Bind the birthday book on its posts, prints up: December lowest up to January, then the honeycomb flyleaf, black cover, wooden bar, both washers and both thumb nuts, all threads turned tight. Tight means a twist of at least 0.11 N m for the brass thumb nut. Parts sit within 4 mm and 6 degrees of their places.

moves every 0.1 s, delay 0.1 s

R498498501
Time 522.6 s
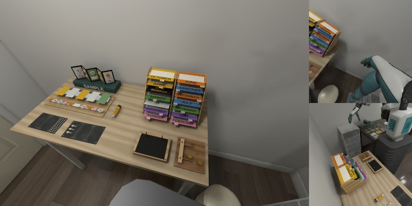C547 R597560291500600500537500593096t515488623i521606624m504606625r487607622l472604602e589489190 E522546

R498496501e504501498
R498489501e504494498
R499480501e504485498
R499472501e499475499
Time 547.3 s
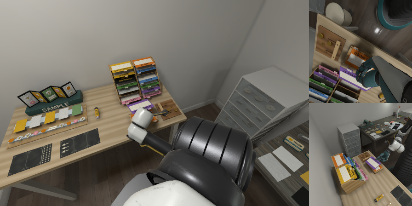C548 R485650363479524595508597477000t515541624i524554625m506553626r490541557l478541552e547630276 E445548

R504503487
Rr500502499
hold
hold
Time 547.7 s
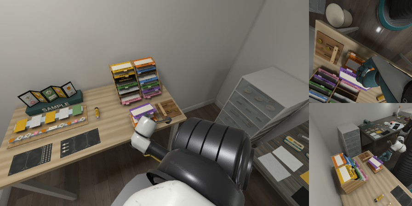C548 R486651361479524595508597477000t515541624i524554625m506553625r490542556l478542551e549630272 E445548

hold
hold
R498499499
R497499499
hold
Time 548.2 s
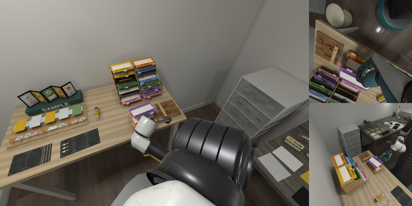C548 R486651361479524595508597477000t515541624i524554625m506553625r490543556l478541551e548630272 E445548

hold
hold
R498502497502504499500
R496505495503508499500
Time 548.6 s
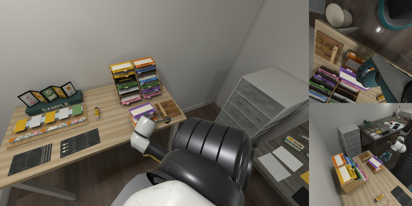C548 R486651361479524595508597477000t515541624i524554625m506553625r490543556l478541551e547631271 E445548

R495506494503509499500
R496505496502507499500
R498505498
R499505499
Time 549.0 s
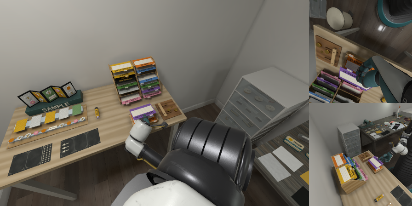C548 R485654360490521597507598480000t515541624i524554625m506553625r490543556l478541551e540633266 E445548

R500505500
R500506500
R499508500496500498500
R498510500492500495500
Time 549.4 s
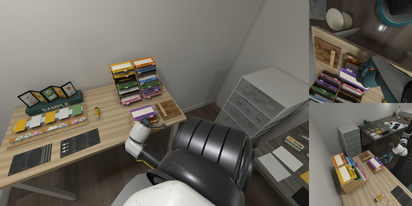C548 R485657360490521597507598480000t515541624i524554625m506553625r490543556l478541551e540633266 E445548

R497510502487500493500
R497510503484500492500
R498506502488500494500t499512495
hold
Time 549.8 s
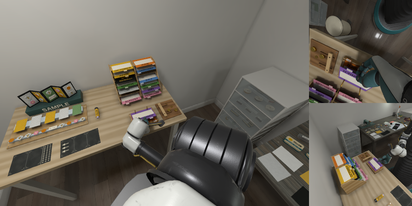C548 R485662360492538592515592463000t515541624i524554625m506553625r490543556l478541551e535634273 E445548

hold
hold
hold
Rt499509497i499495498m500494497
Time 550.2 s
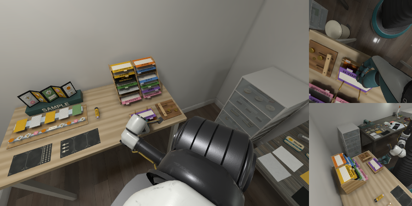C548 R485662360493540591517591461000t515541624i524554625m506553625r490543556l478541551e535634274 E445548

R500498498t500503499i500498499m500498499
R501498494t500499500i500501500m500501500
R503497490t500497500i500503500m500503500
R504488487t500496500i500505500m500505500
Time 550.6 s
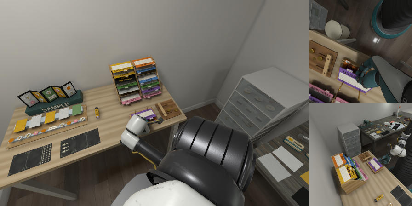C548 R486662358493541591517591461001t515539624i524555625m507555626r490543556l478541551e536634271 E445548

R504477489t500494500i500505500m500507500r500498504l500500503
R498468502m500505500r500499504l500499503
R490466518499499501500m500502500r500498507l501498506
R482468534498496505500i500501500l500499504
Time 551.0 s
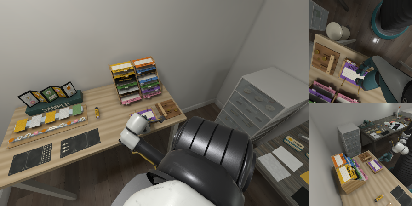C548 R485652359492541591516591461012t515534624i524560625m507561625r490541560l478540554e535634276 E445548

R478473543496494508500r500500504
R475477546496494508500r500500502l500500502
R474478546497495507500r500500502
R472477544r500500502
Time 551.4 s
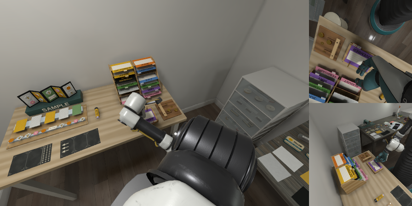C548 R476643376481544588510590457012t515533624i524560625m507561625r490541564l478540558e534628299 E445548

R471475544500498502500l501500501
R470474543501499501500r500500501
R471474542
R471474543502500500500l500499501
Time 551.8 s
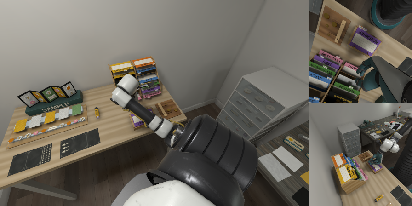C548 R465633394479543588509590458012t515533624i524560625m507561625r490541566l479540559e519622312 E445548

R472475543502500500500
R472477542
R474479541
R476484539501500500500
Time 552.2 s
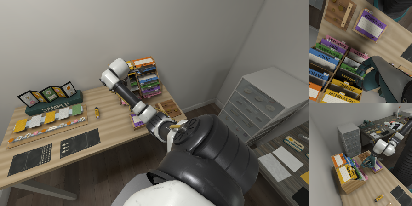C548 R454625411479542588509591459012t515533624i524560625m507561625r490540566l479539560e501612321 E445548

R480489536
R483496533498500499500
R487500530495500499500
R489502524495500499500
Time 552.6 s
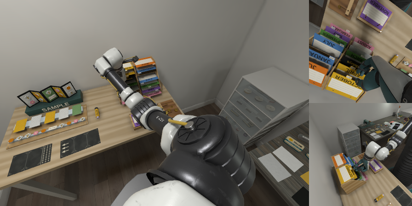C548 R447623426480545587510589456012t515533624i524560625m507561625r490540566l479539560e488598328 E445548

R492501519
R493500514
R495498511
hold
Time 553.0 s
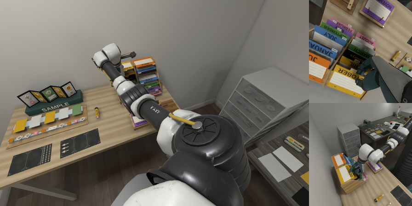C548 R443623433480547586510588454012t515533624i524560625m507561625r490540566l479539560e481586332 E445548

R500498500
hold
R501498498
hold
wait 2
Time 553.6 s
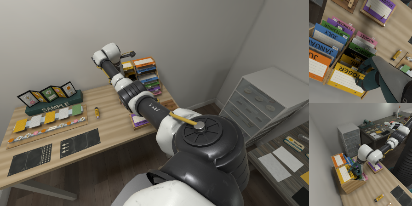C548 R443624433480547586510588454012t515533624i524560625m507561625r490540566l479539560e481585332 E445548

hold
R502497497
R503497497
hold
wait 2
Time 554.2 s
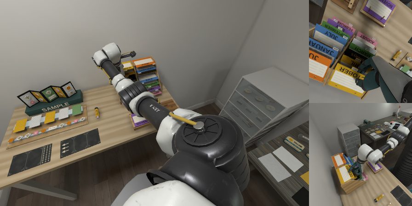C548 R444623433480547586510588454012t515533624i524560625m507561625r490540566l479539560e481586332 E445548

R500497497t500504500i500496500m500495500
R499496497
Rt500504500i500496500m500494500
R500495498t500504500i500496500m500494500
R501495498t500504500i500496500m500495500
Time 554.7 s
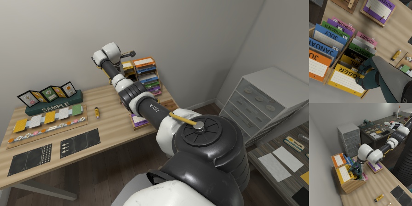C548 R444623433480547586510588454003t515537624i524556625m507555626r490540566l479539560e481586332 E445548

R502494497t500502500i500495500m500499499
R505494490502500500500t500503499i499499500m499497499
R508493481503500501500t501508497i499498499m499495497r500500498l500501498
R512493470504500501500t502514495i498496498m499492497r500500497l501500497
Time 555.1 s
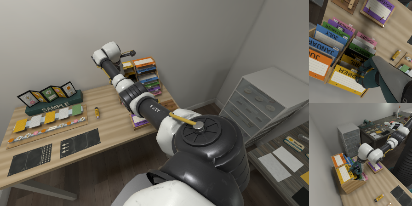C548 R445621431480546587510589456000t515538625i524553626m506553626r490540566l479539560e485592330 E445548

R515493464505500501500t502514495i499495497m499492496l501501497
R517496457504500501500i499494497r500500497l501501497
R520498452504500501500t501513495r500500497
R522503450l500500498
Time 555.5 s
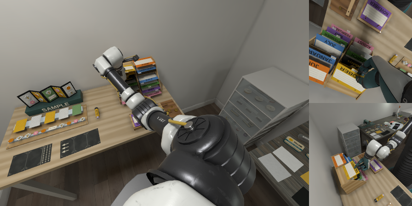C548 R450620417479540589509591460000t515540624i523553625m506552625r490540562l479540556e497609323 E445548

R524510451503500500500r500500497l500500498
R525518454503501500500
R526524456r500501497l500501498
R526529458502500501500
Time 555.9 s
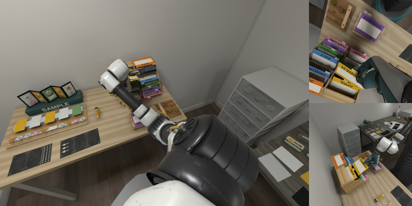C548 R460625399479537591508593464000t515540624i524553624m506551625r490540559l479540554e513622313 E445548

R526531460502500501500
R525532460502500501500r499501498l500501498
R524530460503500500500
R523528459504500500500
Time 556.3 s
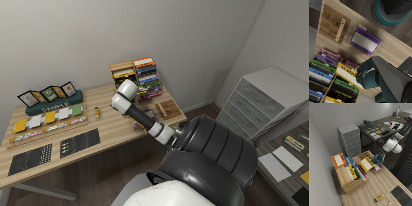C548 R470637383479534592507594467000t515540624i524553624m506551625r490542557l478541551e530629299 E445548

R522527458506500500500
R520524460507500500500
R518521463507500499500
R515515469
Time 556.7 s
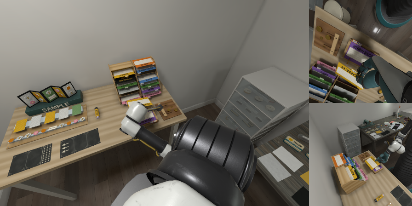C548 R478647368479527594507596474000t515540624i524553624m506551625r490542556l478542551e540632277 E445548

R511510475502500499500
R505503486t500514495i499495498m500494497r500501500
R501501494
hold
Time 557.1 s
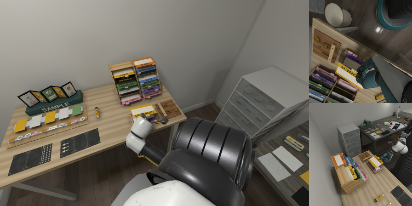C548 R483651360479524595508597477000t515540624i524553624m506551625r490542556l478542551e542632269 E445548

hold
hold
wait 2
R498499500
R497500501
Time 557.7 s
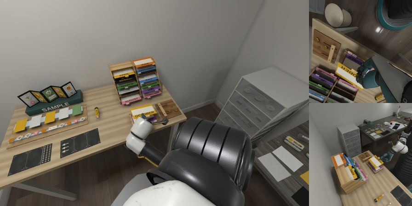C548 R483651359479524595508597477000t515540624i524553624m506551625r490543556l478542551e542632268 E445548

hold
hold
hold
R500502500502498499500
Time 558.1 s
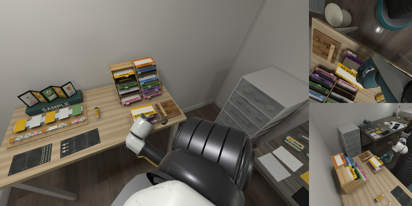C548 R482652360479524595508597477000t515540624i524553624m506551625r490543556l478542551e542632268 E445548

R501505500504497499500
R501507499505497499500
R500506499503498499500
R499506499
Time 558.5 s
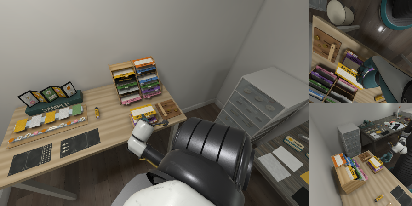C548 R482654360476520595510598482000t515540624i524553624m506551625r490543556l478542551e544632266 E445548

R499505500
R499506500
R499506500
R499507500496499498500t499514495m500494498
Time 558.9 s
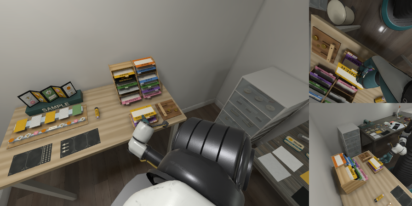C548 R483657360476520595511598482000t515540624i524553624m506551625r490543556l478542551e544632266 E445548

R499508500492499495500
R498509502487500493500
R497509502485500492500
R497506502488500494500
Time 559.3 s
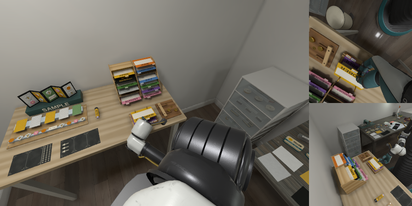C548 R482661361477536591518593468000t515540624i524553624m507552626r490543556l478542551e541633272 E445548

R498502500
hold
hold
hold
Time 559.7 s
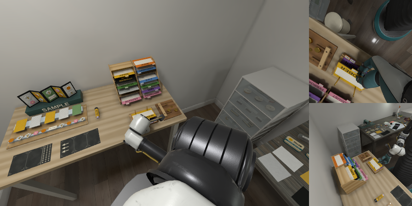C548 R482662360478541589520591463000t515540624i524553624m507552626r490543556l478542551e540633274 E445548

R500498499t499507497i499498499m499497498
R501498497t500501500i500500501m500499500
R502498493t500498500i500502500m500502500
R504498487t500496500i500504500m500504500
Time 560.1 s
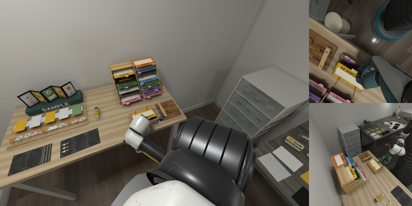C548 R483662360478541589520591463000t514538624i524554625m507553626r490543556l478542551e541633273 E445548

R507495480t500494499i500507499m500510499r500499502l500499501
R509490477t500495500i500506500m500508499r500499504l501497503
R505478486i500503500m500505499l500499504
R499467501i500501501m499500500r500499507l500499503
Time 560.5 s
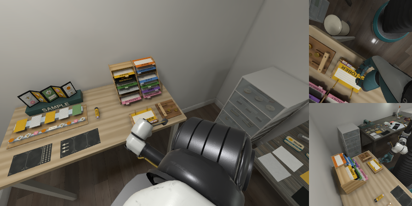C548 R486658353478541589520591463013t514533624i524560625m507561625r490541559l478540553e542632267 E445548

R494468522500502501500t501500500m500499500r500499505l500501504
R495478538498504502500r500499505l501499504
R501488551497507505500r500500502l501499504
R507492556496509506500
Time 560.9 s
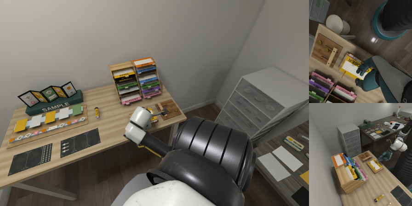C548 R485649365481542589515591461013t515533624i524561625m507561625r490540566l479539558e546629287 E445548

R512495558497508505500
R513496557498505504500
R516498556
R517498556
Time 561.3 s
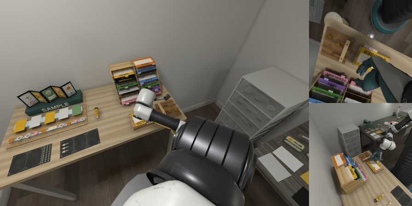C548 R490648388486544589507590457013t515533624i524561625m507561625r490540566l479539559e555614311 E445548

R518500556500500500500
R518502555499500500500
R517506554498500499500
R514508552497500499500
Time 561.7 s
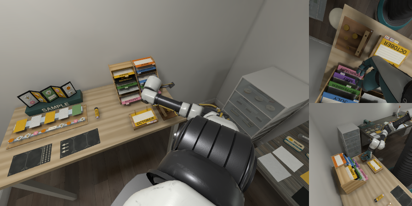C548 R498650410487545588507589456013t515533624i524561625m507561625r490540566l479539559e554606322 E445548

R503508546
R493507537
R487505527
R487502521
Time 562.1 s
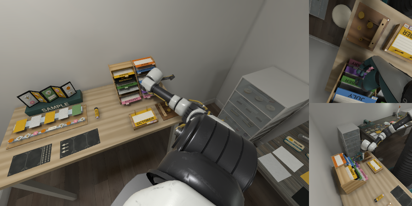C548 R498653427487547587507588454013t515533624i524561625m507561625r490540566l479539559e537608327 E445548

R490499516
R493498512
R497498505
hold
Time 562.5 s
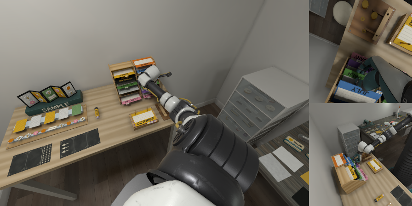C548 R495653432487547587507588454013t515533624i524561625m507561625r490540566l479539559e528607329 E445548

hold
R499498498
hold
hold
hold
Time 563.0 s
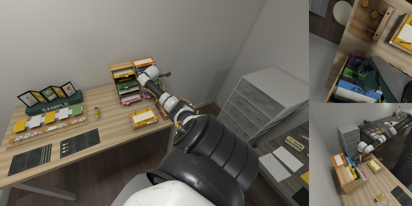C548 R495653432487547587507588454013t515533624i524561625m507561625r490540566l479539559e528608329 E445548

hold
R502497498
hold
hold
hold
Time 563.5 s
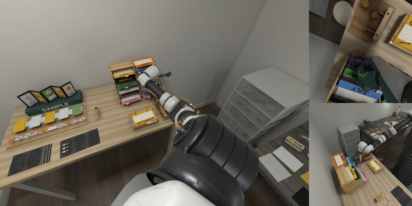C548 R495653432487547587507588454013t515533624i524561625m507561625r490540566l479539559e528608329 E445548

Rt500504500i500495500m500495500
R499498499
R499497499t500504500i500494500m500495500
R499496498t500504500i500494500m500495500
R500495496t500504500i500494500m500495500
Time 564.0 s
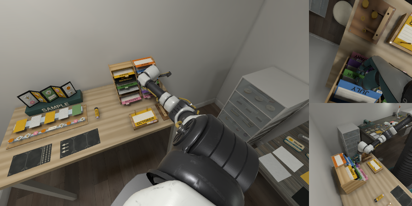C548 R495653432487547587507588454004t515537624i524555626m507556625r490540566l479539559e528607329 E445548

R502495493t500504500m499495500
R506493485503500501500t500503499i499497499m499499499
R511491475505500501500t501509496i498496497m499497497r500500498l500501498
R517492462505500501500t502515494i498494497m500495496r500500497l501500497
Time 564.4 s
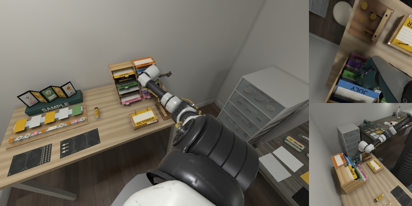C548 R497651427487544589507590457000t515538624i524551626m506553625r490541565l479539559e538608326 E445548

R519494454504500501500l501500497
R509494451504501501500r500500497l501501498
R495490453505503501500t501512496r500500497l501500498
R478488455505504500500l500500498
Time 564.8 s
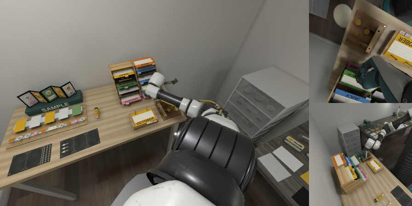C548 R501649412487539591505592462000t515539624i524552625m507552625r490540562l479540556e558603321 E445548

R467490456504504500500m499494498r500500497l500500498
R466494451503500500500
R473498446502496500500r500501497l500501498
R484502444503495500500
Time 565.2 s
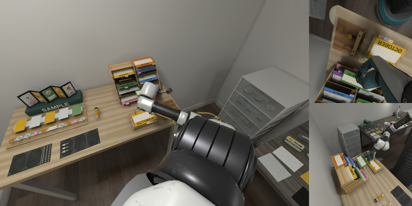C548 R490646390488534593505594466000t515539624i524551625m507552625r490541559l479540553e553617309 E445548

R492505444505496500500
R498510446507498499500m499495497r500501498l500501499
R500512451508500498500
R502512460506500498500
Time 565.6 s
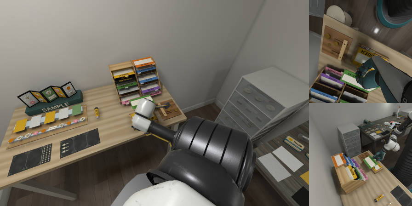C548 R487648372485528595506596473000t515539624i524551625m506552625r490542557l478541552e549628284 E445548

R505507472r499501499l500501499
R504504485
R502501495
hold
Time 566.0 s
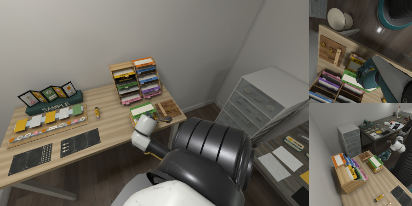C548 R489651363485524596507597477000t515539624i524551625m506552625r490543556l478542551e549630274 E445548

hold
hold
hold
hold
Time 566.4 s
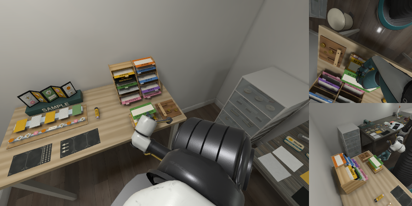C548 R489651362485524596508597477000t515539624i524551625m506552625r490543556l478542551e549630274 E445548

R497500500
hold
hold
hold
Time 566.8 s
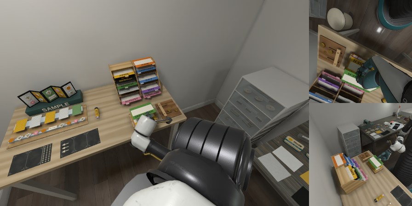C548 R489652363485524596507597477000t515539624i524551625m506552625r490543556l478542551e549630274 E445548

R500502499
R500504499499501501500
R501506499
R500505499499500500500
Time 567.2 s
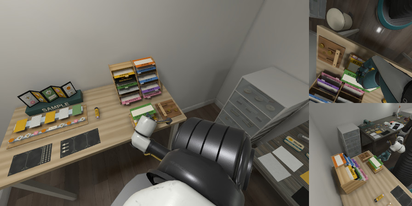C548 R489654363486525596507597476000t515539624i524551625m506552625r490543556l478542551e549630274 E445548

R499505499
R498505500
R499505500
R499506500499500500500
